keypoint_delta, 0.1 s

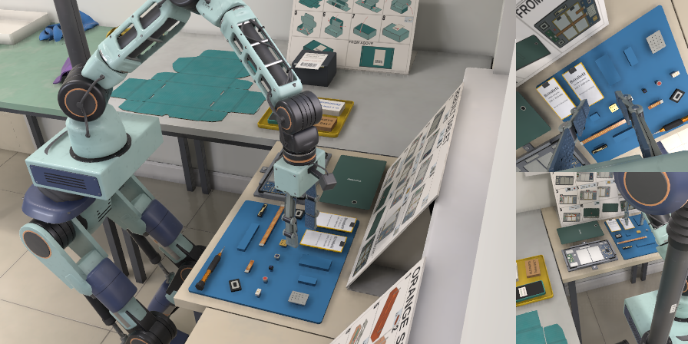R 30 806 945, -1 100 0, -61 -1 -79, 57. Base. Camera 1642, -4 57 82, 100 8 0

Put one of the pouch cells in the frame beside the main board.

R529505505489500507515500491
